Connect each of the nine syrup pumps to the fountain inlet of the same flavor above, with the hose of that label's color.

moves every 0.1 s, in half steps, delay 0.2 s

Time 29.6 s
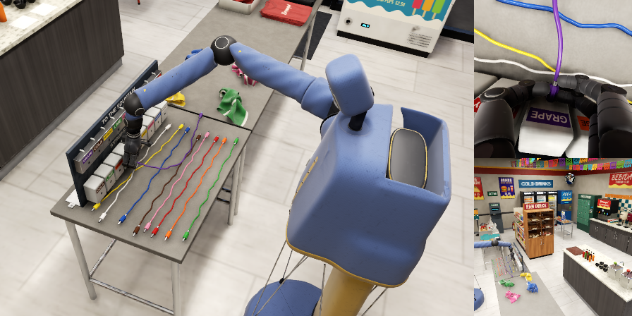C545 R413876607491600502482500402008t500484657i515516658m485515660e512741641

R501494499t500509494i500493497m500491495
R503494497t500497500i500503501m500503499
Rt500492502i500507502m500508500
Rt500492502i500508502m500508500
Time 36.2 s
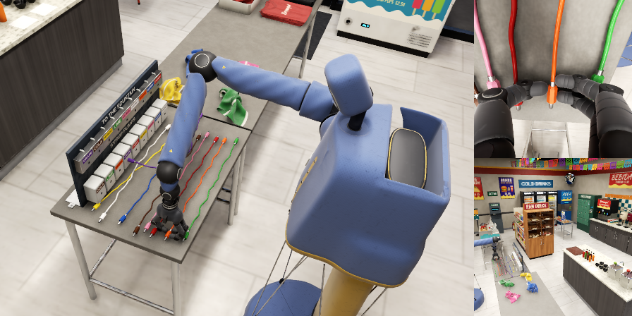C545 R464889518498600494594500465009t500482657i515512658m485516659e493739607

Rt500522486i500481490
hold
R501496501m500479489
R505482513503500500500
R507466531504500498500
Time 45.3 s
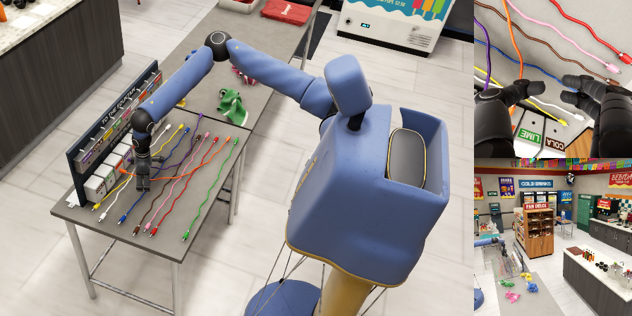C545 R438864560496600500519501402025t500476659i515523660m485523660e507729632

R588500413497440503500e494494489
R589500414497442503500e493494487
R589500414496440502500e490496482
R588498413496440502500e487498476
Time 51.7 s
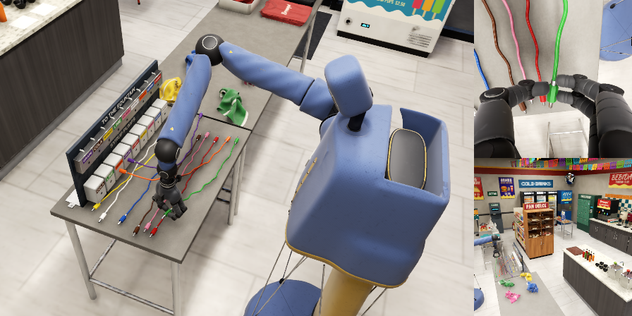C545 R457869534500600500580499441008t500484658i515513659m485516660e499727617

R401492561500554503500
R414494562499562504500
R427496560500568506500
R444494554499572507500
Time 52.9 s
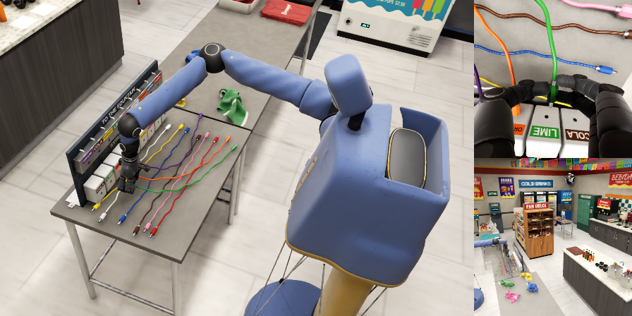C545 R415872566493600502470500405008t500484658i515513659m485516660e501742624

R461510512e485520472
R479496505
R499500499
hold
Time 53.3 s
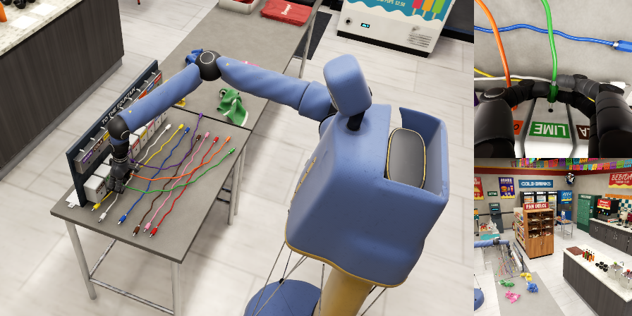C545 R407877570493600502469500405008t500484658i515513659m485516660e498746619

hold
R497496497
R493496499499498499500
R493496502
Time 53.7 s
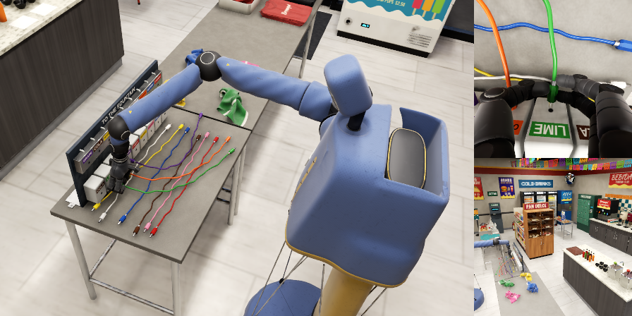C545 R406876570492600503469500405008t500484658i515513659m485516660e498746619

R496496502
R494496500
R494496500
R497496500
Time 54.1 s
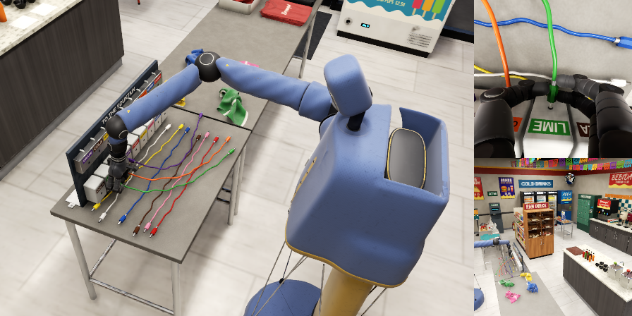C545 R405876570493600502470499405008t500484658i515513659m485516660e498746618

hold
hold
R497498500
R493498502
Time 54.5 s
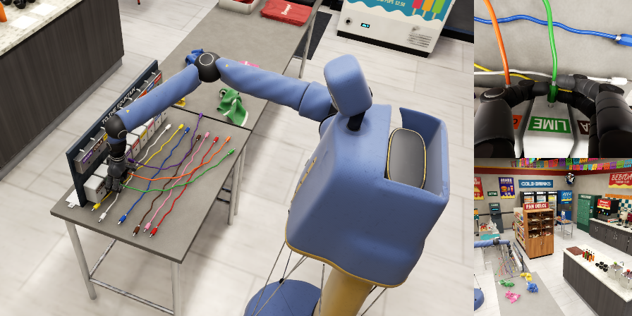C545 R404876571493600502470499405008t500484658i515513659m485516660e498746618

R490496502501500501500
R487496502
R486496503501502501500
R486496503501502501500
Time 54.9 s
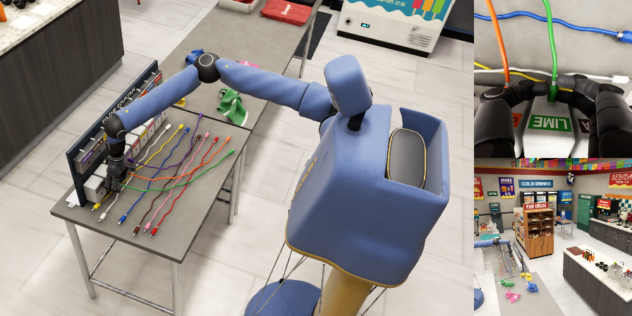C545 R402876571492600502470500405008t500484658i515513659m485516660e497747617

R486496503502500504500
R485494505
R482494508
R479494508
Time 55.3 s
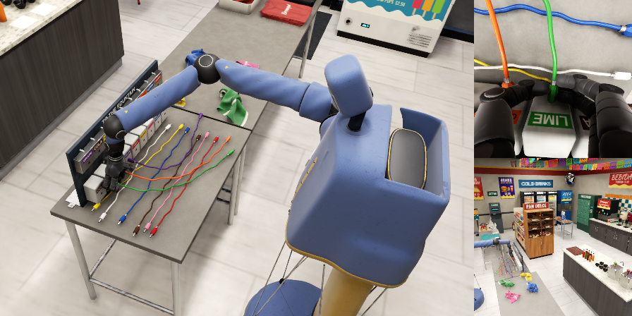C545 R401876572491600503470500405008t500484658i515513659m485516660e497747616

R485496505501500501500
hold
hold
R494496500t500521487i500483491m500480489
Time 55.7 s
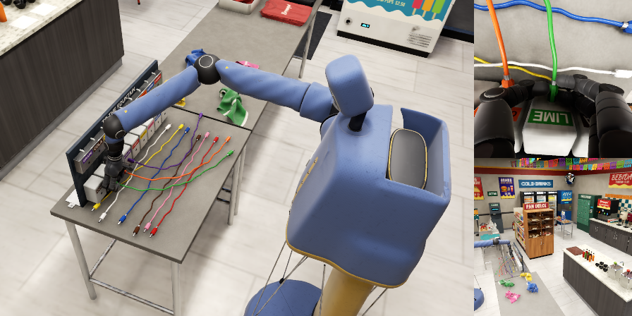C545 R400876572490599503470500405008t500484657i515513659m485516660e497748616

R501496499t500511494i500493496m500491494
R503496497t500498499i500505500m500502498
Rt500493501i500509501m500506499
Rt500492501i500510502m500507500
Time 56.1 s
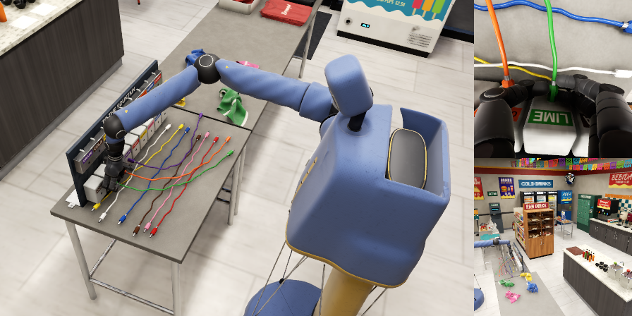C545 R400876572490599503469500405011t500483658i515515659m485517660e497747616

Rt500493502m500506501
Rt500498501i500502501m500502501
hold
Ri500499500m500499500
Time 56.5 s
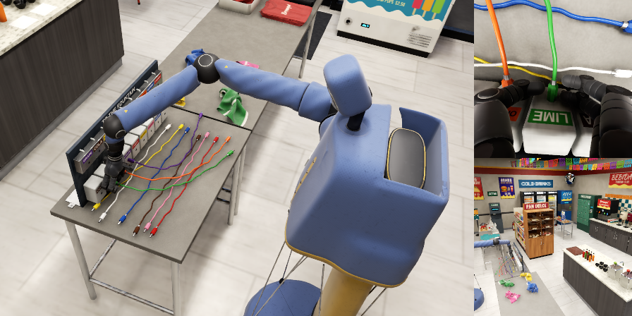C545 R400876572490599503470500405026t500475659i515523660m485523660e497747617

hold
R506486497500500497500
R515468492497500492500
R529452492495502487500e499474499
R549446497495508487500
R568454509497516489500
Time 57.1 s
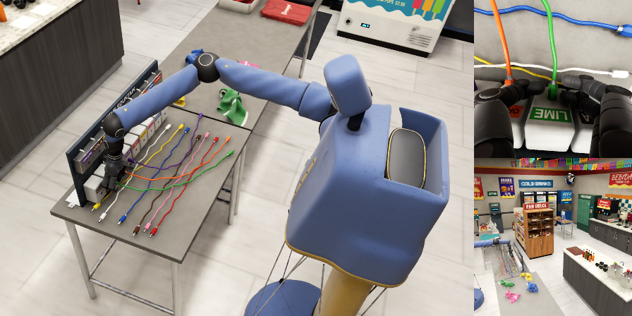C545 R402872571494600502469500405025t500476659i515523660m485523660e498743617

R593472527498526493500
R605488547500534497500
R604494562500538500500e566500599
R598496574501542501500
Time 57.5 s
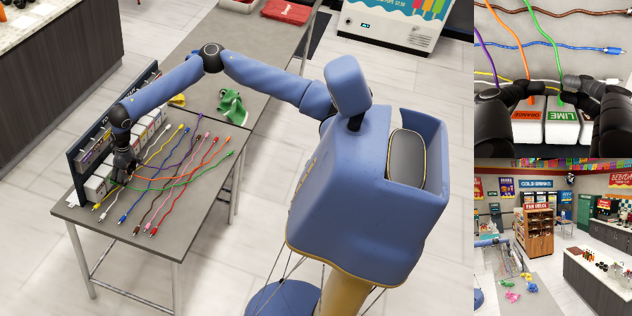C545 R419864575499600500456500410025t500476659i515523660m485523660e507740633

R591496578501544501500
R589498584501544501500e573490580
R587498585503542500500e571472570
R587496585503542500500e577482570
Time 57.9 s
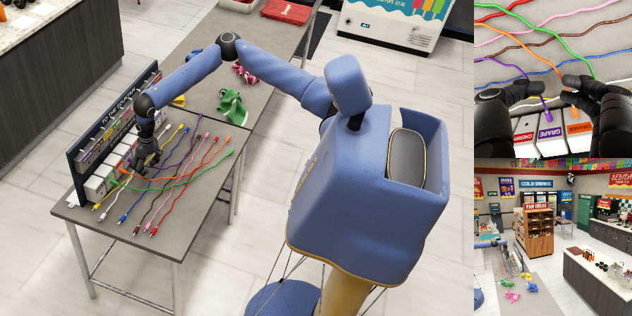C545 R439864592498600502430500428025t500476659i515523660m485523660e523739654

R589498584503542500500e583500570
R587498585503542500500e588506570
R586498584503542500500e588508564
R586498584504544501500e589506560
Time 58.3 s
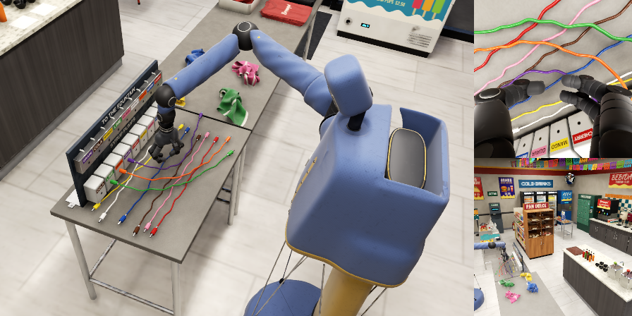C545 R458864611497600504411500454025t500476659i515523660m485523660e541736669

R587498582506542500500e591506555
R586498584504542498500e592510551
R586498584504542498500e593510547
R585498585504542498500e595508543
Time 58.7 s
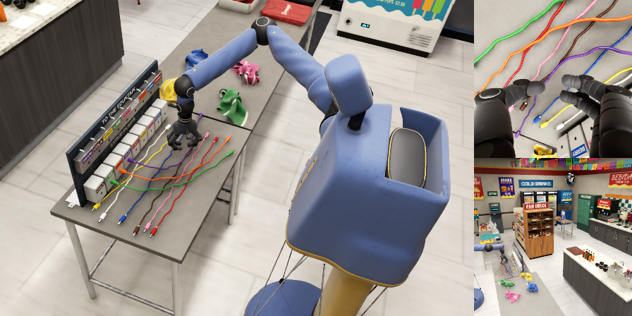C545 R476864630498600507401499484025t500476659i515523660m485523660e562737682

R586498584504542498500e594508537
R583496581504542498500e593508533
R579496574504538498500e587508527
R565498562504532498500e570506519
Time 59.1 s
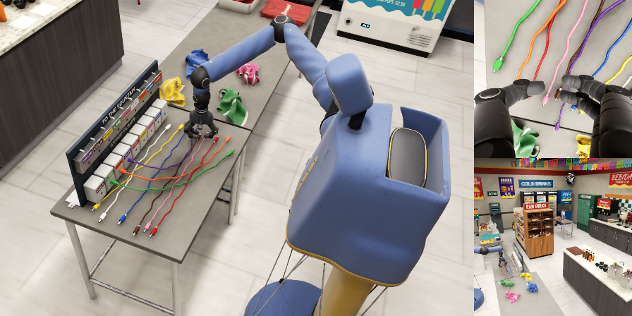C545 R494864649501600510401500516025t500476659i515523660m485523660e583738690

R547500544503524497500
R526496525501514499500
R512496511
hold
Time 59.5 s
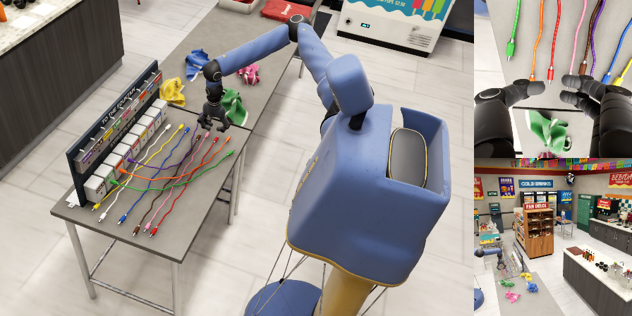C545 R507864662504599511407500537025t500476659i515523660m485523660e594739693

R500496497501500499500
hold
hold
hold
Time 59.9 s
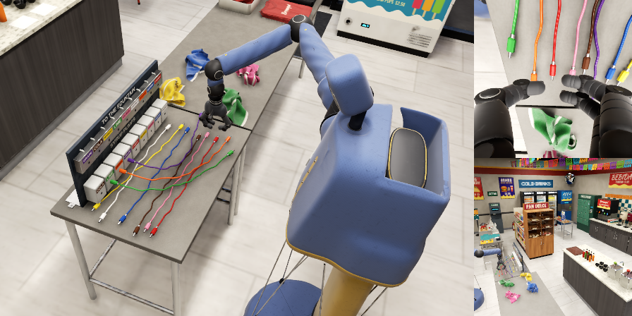C545 R507864663505599511408500538025t500476659i515523660m485523660e594739693

hold
R501496496
hold
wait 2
R500514497499500501500
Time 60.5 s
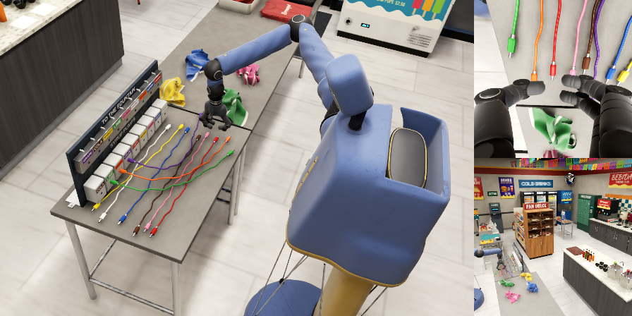C545 R507864662505599511407500538025t500476659i515523660m485523660e594739693

R501536496
R503560494496500502500
R500570494494500503500e499528501
R503566497494500503500
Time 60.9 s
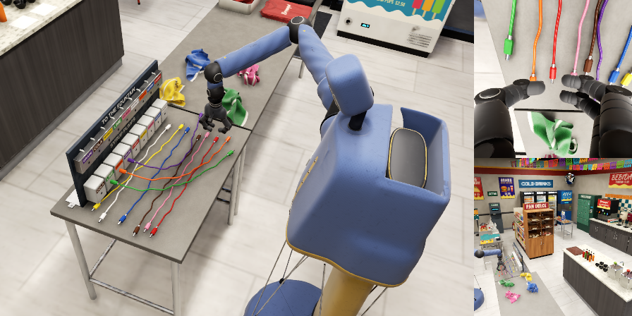C545 R507872662504599509407500538025t500476659i515523660m485523660e593743693

R503552497
R503538497
R503522497500502503500
R505508494500504503500
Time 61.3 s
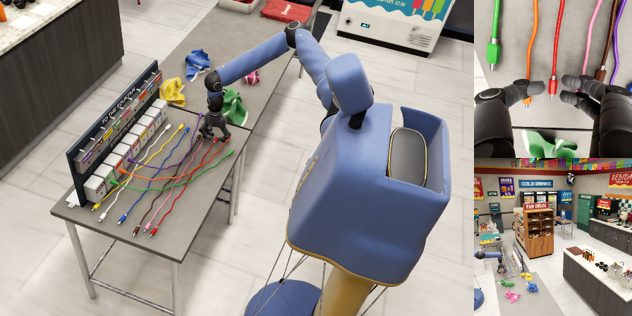C545 R507884662504600507407501538025t500476659i515523660m485523660e592748693

R513500493499506501500
R515498492500508500500
R514498491500510500500
R504500496500504500500
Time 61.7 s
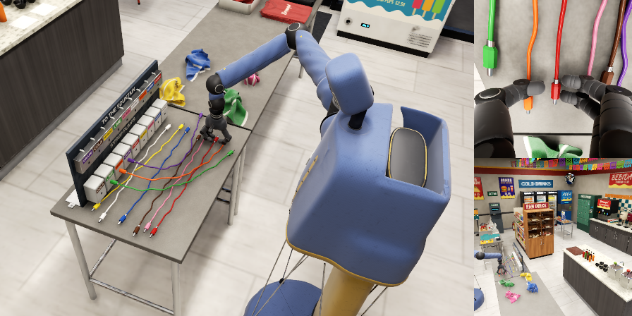C545 R509886661503600506409500542025t500476659i515523660m485523660e594749693

R497504500500498500500
R494508500500496500500
R497510500
hold
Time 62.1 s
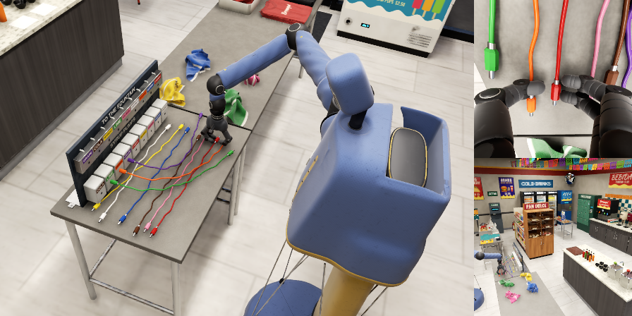C545 R509887661503600506409500543025t500476659i515523660m485523660e593750693

R501502499
Rt500500499
hold
Ri500501500
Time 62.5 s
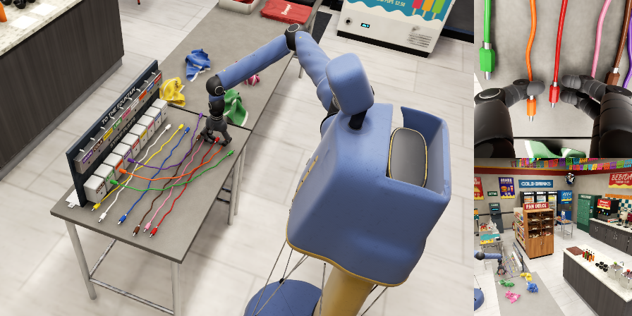C545 R509888661503600506409500542025t500475659i515523660m485523660e593750693

hold
hold
R503500500t500500501
R504498501t500504501i500496500m500496500
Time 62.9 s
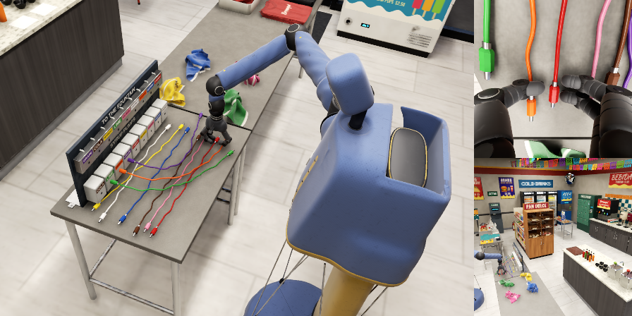C545 R509888661503600506409500542025t500475658i515523660m485523660e593750693

Rt500505501m500495500
R503500500i500495500m500495500
Rt500504500i500495500m500495500
Ri500495500m500495500
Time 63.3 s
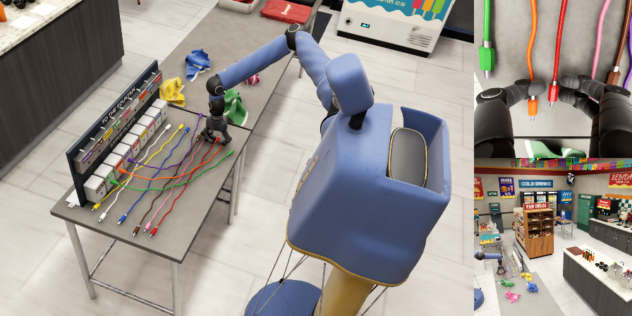C545 R509888661503600506409500542017t500479659i515519660m485518660e593750693

Rt500504500i500495500m500495500
Rt500499500i500495500m500500499
Rt500500499i500499500m500498499
Rt500510495i500493496m500491496
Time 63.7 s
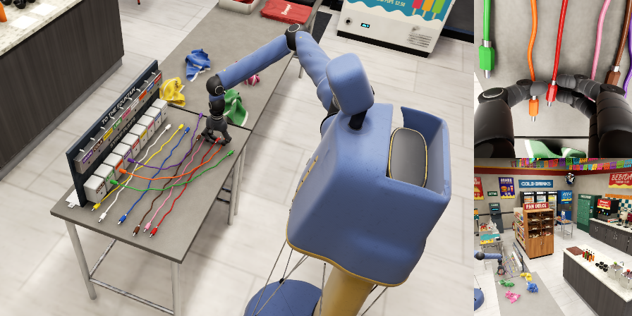C545 R509888661503600506409500542012t500480659i515514660m485515661e593750693

Rt500520489i500486491m500483491
Rt500525484i500481488m500479487
Ri500481488
Rt500523485
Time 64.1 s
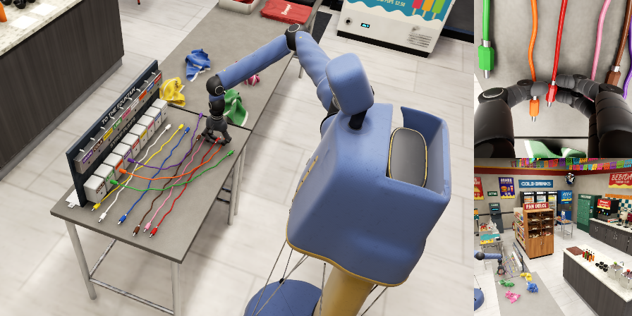C545 R509888661503600506409500542008t500483657i515513659m485514660e593750693

Rm500479487
Rt500523485
R501496499
R504488504500498500500e509494503
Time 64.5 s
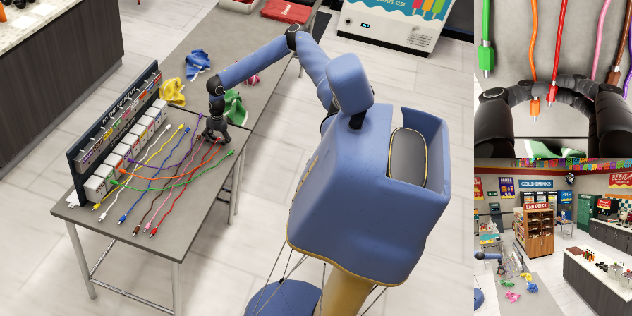C545 R509888661503600506409500542008t500483657i515513659m485514660e593750693

R509478514499494501500e523490505
R512462528499490501500e534484508
R514446543501484501500e538480506
R512430561504480498500e543474507
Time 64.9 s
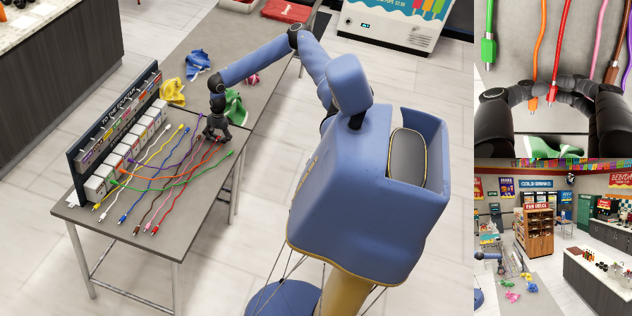C545 R510884665502600505408500538008t500483657i515513659m485514660e598748694

R508416573508476497500e537472505
R503402590511472497500e535468503
R497392605513470495500e531466502
R489384613517468497500e524464501
